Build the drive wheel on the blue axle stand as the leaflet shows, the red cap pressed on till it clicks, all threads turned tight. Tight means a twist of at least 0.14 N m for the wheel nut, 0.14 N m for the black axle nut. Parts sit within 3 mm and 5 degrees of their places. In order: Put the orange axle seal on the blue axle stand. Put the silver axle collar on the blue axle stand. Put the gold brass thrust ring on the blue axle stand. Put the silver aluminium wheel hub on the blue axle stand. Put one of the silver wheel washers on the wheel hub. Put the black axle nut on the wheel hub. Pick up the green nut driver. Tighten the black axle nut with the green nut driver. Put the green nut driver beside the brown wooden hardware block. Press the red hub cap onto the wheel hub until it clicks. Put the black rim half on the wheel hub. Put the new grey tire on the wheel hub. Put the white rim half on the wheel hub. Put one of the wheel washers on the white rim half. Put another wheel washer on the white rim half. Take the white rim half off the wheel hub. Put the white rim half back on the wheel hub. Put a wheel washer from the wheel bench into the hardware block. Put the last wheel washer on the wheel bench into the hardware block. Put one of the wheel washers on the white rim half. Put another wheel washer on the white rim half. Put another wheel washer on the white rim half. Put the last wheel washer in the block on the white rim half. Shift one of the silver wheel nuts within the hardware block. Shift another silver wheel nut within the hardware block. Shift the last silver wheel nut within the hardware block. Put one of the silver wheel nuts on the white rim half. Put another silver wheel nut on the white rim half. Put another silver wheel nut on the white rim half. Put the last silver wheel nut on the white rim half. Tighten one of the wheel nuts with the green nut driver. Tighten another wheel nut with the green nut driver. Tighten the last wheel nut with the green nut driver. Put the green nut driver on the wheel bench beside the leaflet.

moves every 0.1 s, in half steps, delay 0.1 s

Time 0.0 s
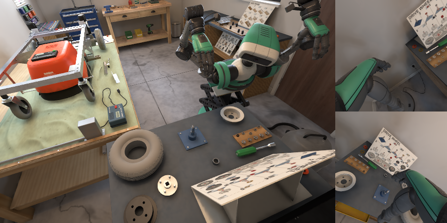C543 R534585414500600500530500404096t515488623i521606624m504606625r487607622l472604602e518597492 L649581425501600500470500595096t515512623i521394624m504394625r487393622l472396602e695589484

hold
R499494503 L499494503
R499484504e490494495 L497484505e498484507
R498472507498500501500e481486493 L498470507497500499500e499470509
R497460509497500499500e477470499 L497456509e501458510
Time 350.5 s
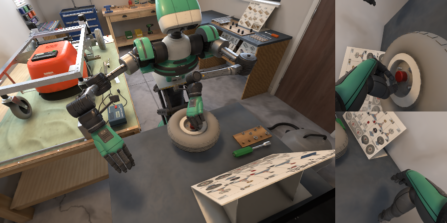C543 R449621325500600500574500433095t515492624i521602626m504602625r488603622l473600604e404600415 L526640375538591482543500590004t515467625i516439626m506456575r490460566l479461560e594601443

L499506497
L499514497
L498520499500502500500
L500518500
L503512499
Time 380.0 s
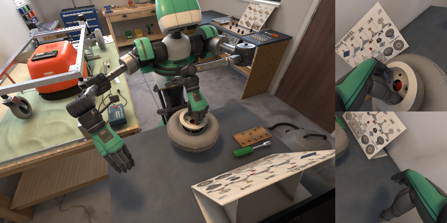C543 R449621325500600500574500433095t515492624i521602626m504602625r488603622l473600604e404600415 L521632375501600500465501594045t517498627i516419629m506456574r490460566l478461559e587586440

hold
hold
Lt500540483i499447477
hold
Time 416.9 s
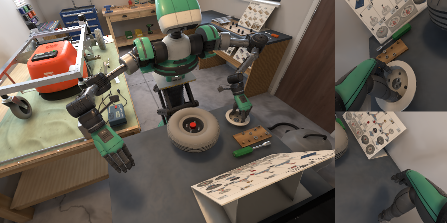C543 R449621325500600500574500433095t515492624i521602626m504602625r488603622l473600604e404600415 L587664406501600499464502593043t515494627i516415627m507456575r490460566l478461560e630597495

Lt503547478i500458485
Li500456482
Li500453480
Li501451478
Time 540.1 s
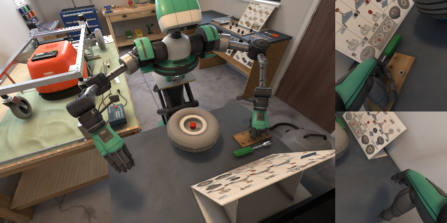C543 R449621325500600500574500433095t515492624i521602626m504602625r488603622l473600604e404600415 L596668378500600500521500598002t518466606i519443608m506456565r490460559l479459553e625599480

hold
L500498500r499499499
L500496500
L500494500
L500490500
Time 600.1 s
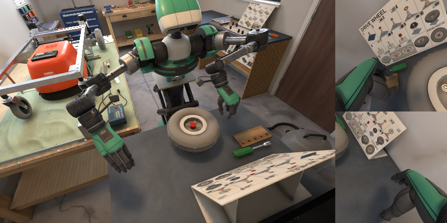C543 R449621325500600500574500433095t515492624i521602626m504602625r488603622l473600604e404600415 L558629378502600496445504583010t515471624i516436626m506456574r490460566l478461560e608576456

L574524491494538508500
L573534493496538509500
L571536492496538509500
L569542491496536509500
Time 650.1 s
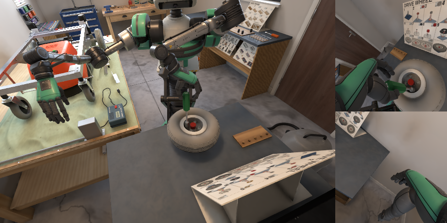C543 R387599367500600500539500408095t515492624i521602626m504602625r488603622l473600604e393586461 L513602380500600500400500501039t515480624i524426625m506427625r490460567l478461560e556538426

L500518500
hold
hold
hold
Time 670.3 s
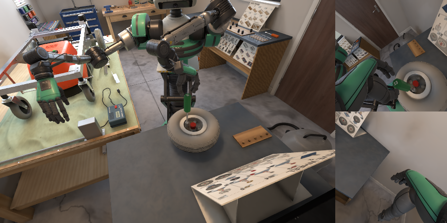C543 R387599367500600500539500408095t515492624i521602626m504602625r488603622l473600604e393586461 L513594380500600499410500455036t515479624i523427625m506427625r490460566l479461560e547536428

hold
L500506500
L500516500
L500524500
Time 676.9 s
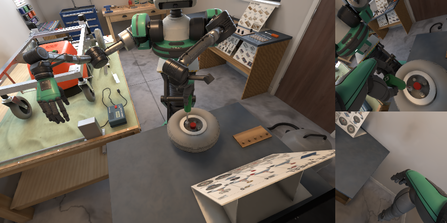C543 R387599367500600500539500408095t515492624i521602626m504602625r488603622l473600604e393586461 L513605380500600499466499406025t515473624i524432626m506434625r490457556l478458551e549548423

L500500500500456500500t500502500i500498500m500498500e532516494
L502500500500416500500t500502500i500497500m500497500e570528487
L504498500502394500500t500505500i500495500m500495500r500500501l500500501
L504498500502390502500t500505500i500497500m500495500r500502503l500501503
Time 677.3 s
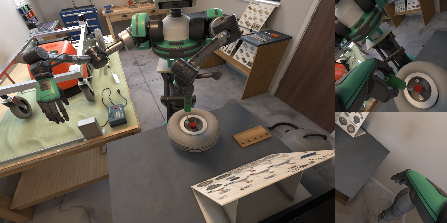C543 R387599367501600500539500408095t515492624i521602626m504602625r488603622l473600604e392586461 L513606380501600499505499400030t515475624i524429626m506431625r490457556l478458551e555551421

L502496500500390502500r501503504e620510513
L500496502500390502500r500501506l501502505
L500494500500390502500r500500504l500500503
L500496500500392502500m500499500r500500502l500500503
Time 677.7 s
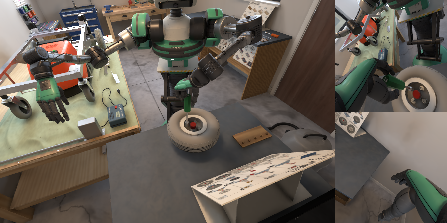C543 R387599367500600500539500408095t515492624i521602626m504602625r488603622l473600604e393586461 L513606380501600500574499432038t515479624i524427626m506427625r490459562l478460556e578553422

L502498500500392502500t500501500r500500502l500500502e591470553
L500498500500390502500r500500502
L500498502500392502500r500500502l500500501e553444555
L498496502498396502500r500500502l501500501
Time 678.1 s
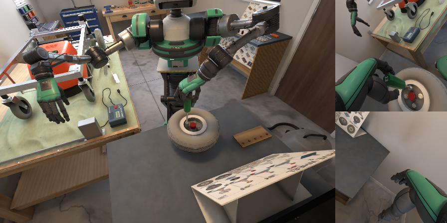C543 R387599366501600500539500408095t515492624i521602626m504602625r488603622l473600604e393586461 L513606380502600501600498503039t515480624i524427626m506426625r490459564l478460558e596547431

L498496502498404502500e491404548
L496498504498410502500
L498500502500416502500l500501501
L500500502500424500500e408398539
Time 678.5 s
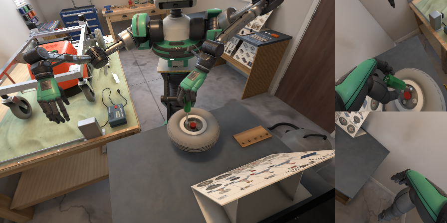C543 R387599367500600500539500408095t515492624i521602626m504602625r488603622l473600604e392586461 L513605380500600500576500565039t515480624i524427626m506426625r490459566l479460559e596529441

L500500502500430500500e422432527
L500500500500428500500e436460513
L500502500502414500500e452488495
L500500500500402500500e464512472
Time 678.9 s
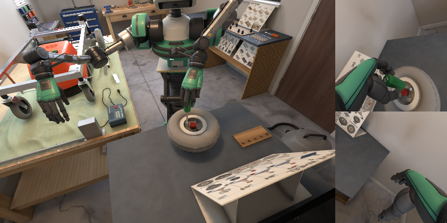C543 R387599367500600500539500408095t515492624i521602626m504602625r488603622l473600604e392586461 L514605380500600501533499595039t515480624i524427626m506426625r490460566l479461560e581514448

L498500500500394502500e473536450
L498498498500390502500e471552436
L498500500502390500500e455556437
L498502502502390500500e443556443
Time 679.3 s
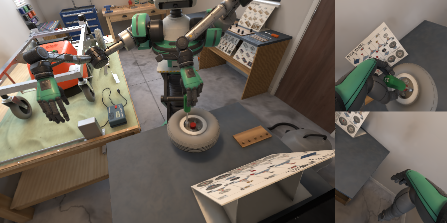C543 R387599367500600500539500408095t515492624i521602626m504602625r488603622l473600604e393586461 L513605380499600500459500591039t515480624i524427626m506426625r490460566l479461560e574519440

L498502504502390500500e445564445
L500502504502390500500
L500504502504390502500
L500502502502392502500e436540479
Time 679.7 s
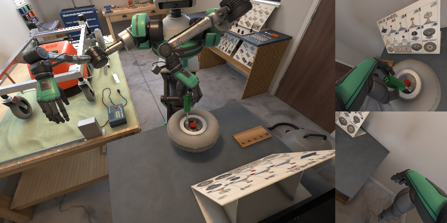C543 R387599367500600500539500408095t515492624i521602626m504602625r488603622l473600604e392586461 L513605380500600499407500536039t515480624i524427626m506426625r490460566l479461560e562531429

L500502502502392502500
L500500502502402500500e454538487
L500500502502440500500
L500498500500478500500
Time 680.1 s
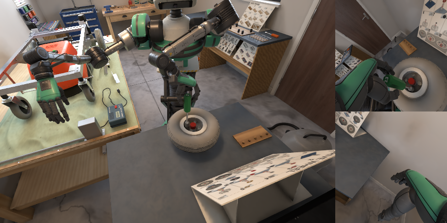C543 R387599366500600500539500408095t515492624i521602626m504602625r488603622l473600604e392586461 L513605380500600500406500465039t515480624i524427626m506426625r490459566l479461560e550540426

L502500502
hold
hold
Lt500497500i500504500m500503500
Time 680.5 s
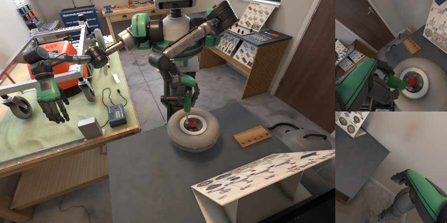C543 R387599367500600500539500408095t515492624i521602626m504602625r488603622l473600604e392586461 L513605380500600500408500462039t515480624i524427626m506426625r490460566l479461560e549540426

Lt500495500i500506500m500504500
Li500506500m500504500
Lt500496500i500506500m500504500
Lt500496500i500506500m500504500
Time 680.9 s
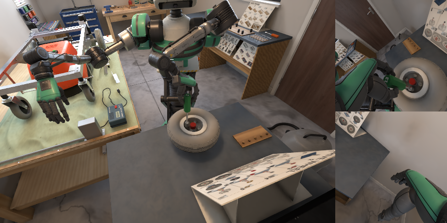C543 R387599367500600500539500408095t515492624i521602626m504602625r488603622l473600604e392586461 L513605380500600500407500462030t515476624i524432626m506430625r490459566l479461560e549540426

Lt500501500i500501499m500504500
Li500500499m500504500
Lm500504501
Lm500504500
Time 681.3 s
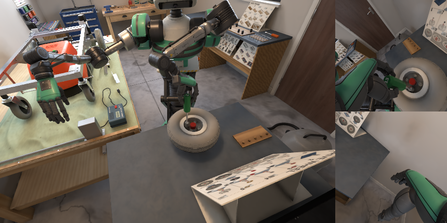C543 R387599367500600500539500408095t515492624i521602626m504602625r488603622l473600604e393586461 L513605380500600500407500462028t515477624i524434625m506435625r490459566l479461560e549540426

Lt501497500m500500499
Lt501492499i499502500m500501499r500500499l500500499
Lt500491499r500500497l501500497
L500500500500502500500i499503499m500503499
L500500500500506500500t500493498i499505498m500504498r500500497l501499497
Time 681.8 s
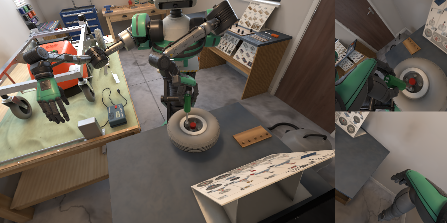C543 R387599367500600500539500408095t515492624i521602626m504602625r488603622l473600604e393586461 L513605380500600500407500462025t515475624i524433625m506435625r490460565l479461558e549540426

L500500500500520500500t501492498m500505498r500500497l501499497
L500498500500558500500
L500498500500596500500t500490498i500506499m500505499r500500497l500500498e538456518
L500498502498614500500l500500498
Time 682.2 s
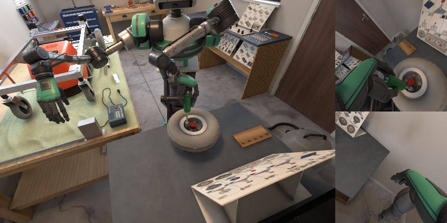C543 R387599366500600500539500408095t515492624i521602626m504602625r488603622l473600604e392586461 L513605380500600500402500480024t515475624i523434625m506436625r490460561l479460555e551538426

L502498502498616500500t500488497m500506498r500499497l500500498e576468517
L500498502500614500500t501487497i499507499l500499498
L500498500500614500500t501486497r500499498
L500496500498616500500m499506498
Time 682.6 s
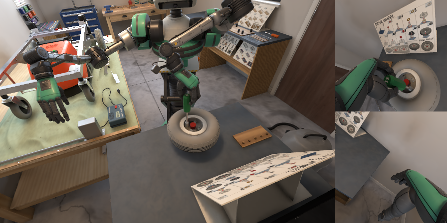C543 R387599367501600500539500408095t515492624i521602626m504602625r488603622l473600604e393586461 L513606380500600500419499558024t515474624i524435625m507436625r490459558l479460552e566531429

L502496500498616500500i499507498r499499499l500499499
L502496500498614500500e602518531
L502496500498614500500
L502496500500608500500r500499499e584534529
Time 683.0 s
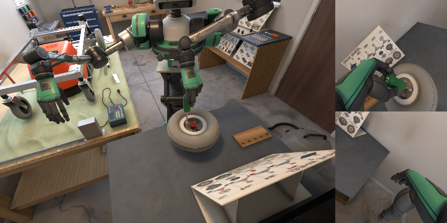C543 R387599367501600500539500408095t515492624i521602626m504602625r488603622l473600604e393586461 L513606380500600500488500599023t515474624i524434626m506437625r490458557l478459551e587533434

L502498500500602500500
L502498498500596502500
L502498498500590502500
L502498496500586502500
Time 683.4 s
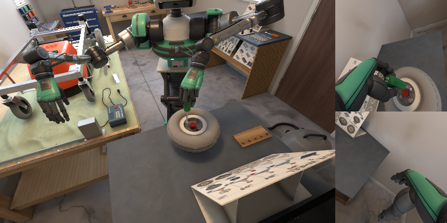C543 R387599367500600500539500408095t515492624i521602626m504602625r488603622l473600604e393586461 L513605380501600500559499581023t515474624i524434625m506437625r490457556l478458551e602541438

L500498498500588500500e510582478
Re502504498 L502500498500594500500e494598466
L504502500502602500500
L502500500500610500500
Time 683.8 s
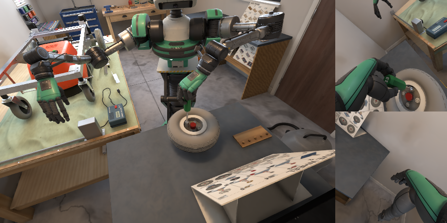C543 R387599367500600500539500408095t515492624i521602626m504602625r488603622l473600604e393586461 L513605380501600500596499529023t515474624i524434625m506437625r490457556l478458551e604556434

L498502502500616500500
L498502502500618500500e403516447
L498502502500618500500
L498500502498616498500e381486459
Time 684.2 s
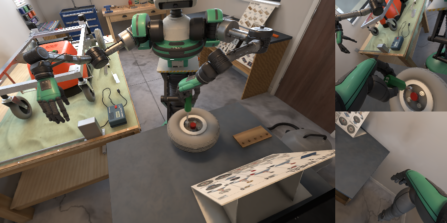C543 R387599367500600500539500408095t515492624i521602626m504602625r488603622l473600604e393586461 L514605380500600500587500451023t515474624i524435625m506437625r490457556l478458551e589564424

L498500502500604498500
L498498500498586496500
L500500502498574496500e422482491
L500500502498572496500e428450503
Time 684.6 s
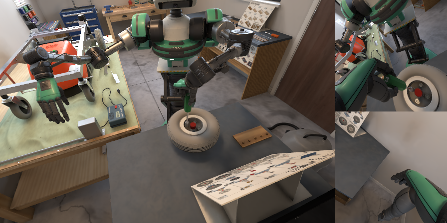C543 R387599366500600500539500408095t515492624i521602626m504602625r488603622l473600604e393586461 L513605380499600500532501405023t514474624i524435625m506437625r490457556l478458551e568563419

Re500502502 L500500502498572498500e424428509
L500500500498570498500e422430515
L500498498498564498500e436448519
L502498498500540498500
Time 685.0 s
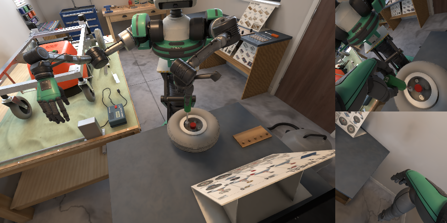C543 R387599367500600500539500408095t515492624i521602626m504602625r488603622l473600604e393586461 L513605380500600500482500402023t514474624i524435625m506437625r490457556l478458551e553551421

hold
L504500500
hold
hold
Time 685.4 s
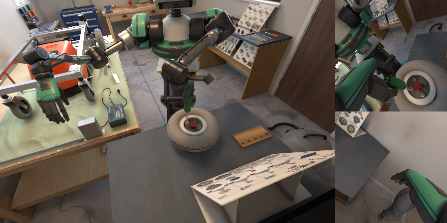C543 R387599366500600500539500408095t515492624i521602626m504602625r488603622l473600604e393586461 L513605380500600500465500406023t514474624i524435625m506437625r490457556l478458551e548549423

Lt500491498i499506499m500504499
L500500500498498500500t500497500i500502500m500501500
Lt500501500i500499500m500499500
L500500500500490500500t500501500i500498500m500499500
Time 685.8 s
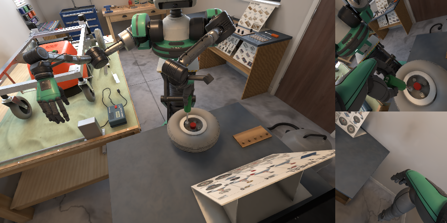C543 R387599367500600500539500408095t515492624i521602626m504602625r488603622l473600604e393586461 L513605380501600500466500406024t514475624i524434626m506437625r490457556l478458551e549548423

L500500500500454500500t500501500i500498500m500498500e532518492
L502500500500416502500t500502500i500497500m500497500e574528487
L504500500502396502500t501506500i500494500m500492500r500501502l500501501
L504498500502392502500t501504500m500492500r500500504l500501504
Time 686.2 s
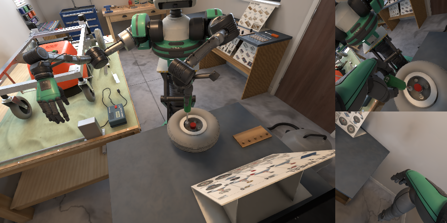C543 R387599367501600500539500408095t515492624i521602626m504602625r488603622l473600604e393586461 L513606380501600499495499400028t514476625i524432626m506434625r490457556l478458551e555551421

L502496500502390502500r500501503l500501503e616510513
L500494500500390502500r500502506l501501505
L500496500500390502500r500501505l500500503
L500494500500390502500i499500500m501500500r500501505l500500503
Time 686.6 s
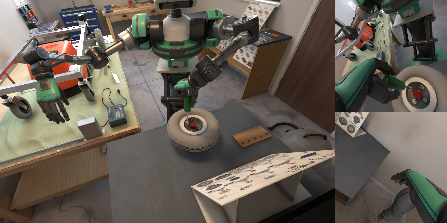C543 R387599367501600500539500408095t515492624i521602626m504602625r488603622l473600604e393587461 L513606380501600500566499425039t515480625i524427626m506427625r490459561l478460555e578553422

L502496502500390502500r500500502
L500498502500390502500r500500502l501500502e575460555
L498498502500392502500r500500501
L498498502498396502500e523422552
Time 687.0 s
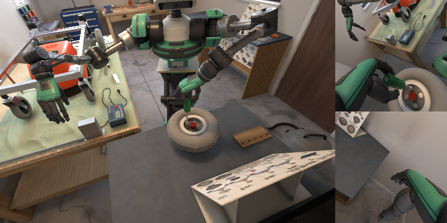C543 R387599367500600500539500408095t515492624i521602626m504602625r488603622l473600604e393586461 L514606380501600501600499494039t515480625i523426626m507427625r490460565l478460558e597548431

L498500502498404502500l500501501
L496498502498410502500e453384547
L496498502500416502500
L500498502500424500500e409396541
